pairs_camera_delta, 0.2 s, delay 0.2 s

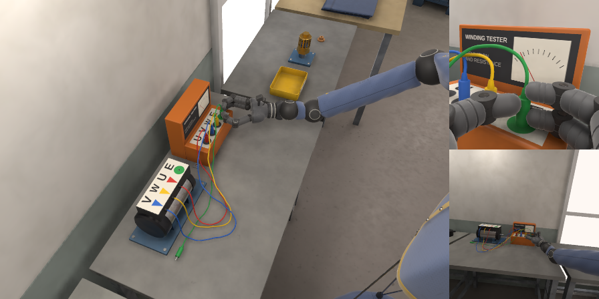R -12 -146 1415, -100 3 -5, -5 -78 62, 4, tips 0 -15 159, 15 10 161, -15 13 161. Camera 1099, -2 -65 -76

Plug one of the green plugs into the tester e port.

position x=+8 y=+2 z=+2 rotation rx=+0.2 ry=+0.1 rz=-0.1 grip=+22 thumb thumb_x=+0 thumb_y=-10 thumb_z=+0 index index_x=+0 index_y=+13 index_z=-1 middle middle_x=+0 middle_y=+11 middle_z=-1
